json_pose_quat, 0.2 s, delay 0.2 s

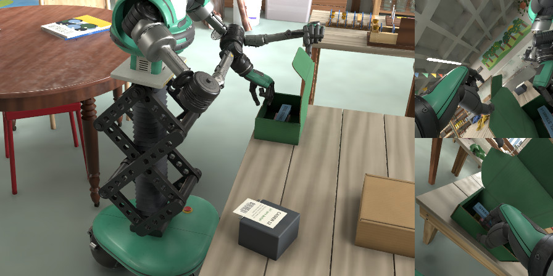R 388 30 874, 10 2 -100, 97 21 10, 12, tips 16 29 124, 15 66 125, 6 44 66, -10 41 59, -22 40 54. L 515 140 1052, 13 -88 -45, 10 46 -88, 41, tips 15 -8 124, 15 -83 125, 6 -43 74, -10 -40 66, -22 -39 59. Base. Camera 669 -1776 1710, -23 85 -48, 96 27 3
{"right": {"position": [0.388, 0.030, 0.874], "rotation": [0.032, 0.629, 0.776, 0.037], "gripper": 0.012, "thumb": [0.016, 0.029, 0.124], "index": [0.015, 0.066, 0.125], "middle": [0.006, 0.044, 0.066], "ring": [-0.010, 0.041, 0.059], "little": [-0.022, 0.040, 0.054]}, "left": {"position": [0.515, 0.140, 1.052], "rotation": [0.081, 0.007, 0.851, -0.518], "gripper": 0.041, "thumb": [0.015, -0.008, 0.124], "index": [0.015, -0.083, 0.125], "middle": [0.006, -0.043, 0.074], "ring": [-0.010, -0.040, 0.066], "little": [-0.022, -0.039, 0.059]}, "base": [0.000, 0.000, 0.000]}

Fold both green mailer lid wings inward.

{"right": {"position": [0.408, 0.020, 0.913], "rotation": [0.045, 0.571, 0.819, 0.040], "gripper": 0.014, "thumb": [0.015, 0.026, 0.124], "index": [0.015, 0.067, 0.125], "middle": [0.006, 0.043, 0.074], "ring": [-0.010, 0.039, 0.064], "little": [-0.021, 0.040, 0.059]}, "left": {"position": [0.517, 0.149, 1.044], "rotation": [0.136, 0.076, 0.904, -0.399], "gripper": 0.038, "thumb": [0.015, -0.009, 0.124], "index": [0.015, -0.081, 0.125]}}
